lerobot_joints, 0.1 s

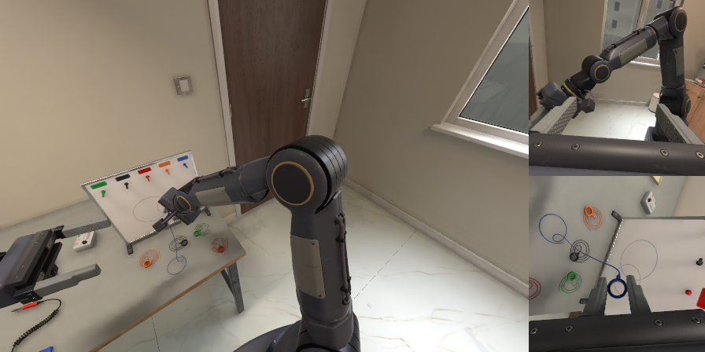R joints -34 30 -15 101 -12 14 81, 568 -13 1010, 61 34 -72, 56 46 69, 26. L joints 24 13 15 102 59 92 68, 391 113 1172, -10 -99 -7, -99 10 9, 110. Torso joints 477. Base. Camera 45 -45 1504, 66 -42 -62, -53 -85 0
{"right_j1.pos": -34.4, "right_j2.pos": 29.5, "right_j3.pos": -15.3, "right_j4.pos": 101.4, "right_j5.pos": -12.1, "right_j6.pos": 13.7, "right_j7.pos": 80.9, "right_grip.pos": 24, "left_j1.pos": 23.7, "left_j2.pos": 13.4, "left_j3.pos": 14.8, "left_j4.pos": 102.3, "left_j5.pos": 58.8, "left_j6.pos": 91.7, "left_j7.pos": 68.4, "left_grip.pos": 100, "t1.pos": 477.4, "forward.pos": 0.0, "left.pos": 0.0, "turn_left.pos": 0.0}

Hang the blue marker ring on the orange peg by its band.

{"right_j1.pos": -27.2, "right_j2.pos": 28.8, "right_j3.pos": -8.2, "right_j4.pos": 95.7, "right_j5.pos": -18.1, "right_j6.pos": 18.7, "right_j7.pos": 68.5, "right_grip.pos": 15, "left_j1.pos": 23.7, "left_j2.pos": 13.4, "left_j3.pos": 14.8, "left_j4.pos": 102.2, "left_j5.pos": 58.8, "left_j6.pos": 91.7, "left_j7.pos": 68.5, "left_grip.pos": 100, "t1.pos": 477.2, "forward.pos": 0.0, "left.pos": 0.0, "turn_left.pos": 0.0}
